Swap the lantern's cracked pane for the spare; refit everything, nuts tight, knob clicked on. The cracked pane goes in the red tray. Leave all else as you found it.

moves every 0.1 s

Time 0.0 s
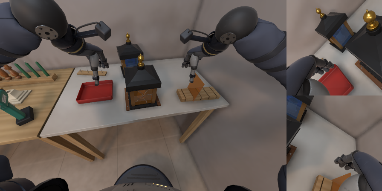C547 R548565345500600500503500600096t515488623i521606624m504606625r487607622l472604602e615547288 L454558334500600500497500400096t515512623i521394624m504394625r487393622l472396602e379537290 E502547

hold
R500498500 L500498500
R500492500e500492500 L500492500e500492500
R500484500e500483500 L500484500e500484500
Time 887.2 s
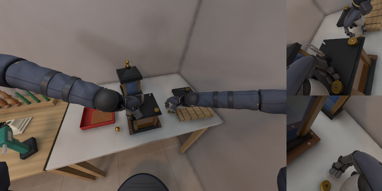C545 R544638354500600500455500589037t515521624i524573626m506573625r490540566l478539560e613551292 L485604321500600500451500413031t515476624i523430625m506430625r490460566l478461559e400525300 E500545

L502500500500447501500e553494524
L501500500500447501500
L500500500500447501500e555496516
L499500499500447501500
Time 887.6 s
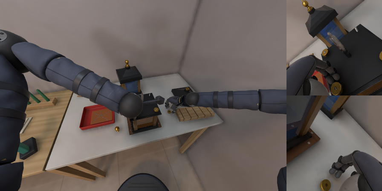C545 R544638354500600500455500589037t515521624i524573626m506573625r490540566l478539560e613551292 L485604321501600500535500406031t515476624i523430625m506430625r490460566l478461559e420523309 E500545

L500500499500447501500e545499508
L500501499499447501500
L500500499499446501500e530502504
L500501498499450501500t500496500i500505500m500505500e535479492
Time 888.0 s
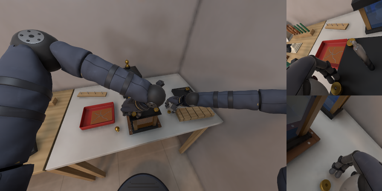C545 R544638354500600500455500589037t515521624i524573626m506573625r490540566l478539560e612551292 L484604321500600500591500458031t515476624i523430625m506430625r490460566l478461559e436524312 E500545

L500500499500461500500e545451475
L501499500500469500500i500505500m500505500e548448467
L501499500500472500500t501496500i500503500m500503500e543463470
L500499501500477499500t502487497i499507498m500507498r500500499l501500499e532479478
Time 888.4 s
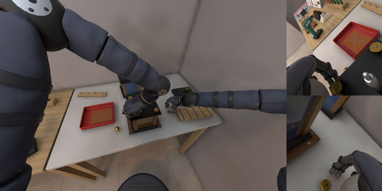C545 R544638354500600500455500589037t515521624i524573626m506573625r490540566l478539560e612551292 L485604321499600500600501508022t514473624i524435626m506436625r490460566l478461559e454506301 E500545

L499500502500487499500t504470488i498516494m499514493r500500497l501499498
Lt505467486i498518493m499516492l501500497
Lt504475491i498514496m499513495r500500497l501500497
Li498513496m500512495r500500497l501500498
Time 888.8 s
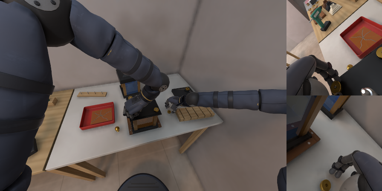C545 R544638354500600500455500589037t515521624i524573626m506573625r490540566l478539560e613551292 L485604321500600500598500520017t514469624i524438625m506438624r490460563l479461557e458504298 E500545

L499499500500507500500t504477492i498512497m500511496r500500497l501500498
L498500500500526500500t503485495i498507497m500507497r500500497l500500498e483505508
L498500500500544501500t502490497i499505498m500504498r500500497l500500498e465514518
L499500501500551500500t501494498i499503499m500502499l500500498e457519520
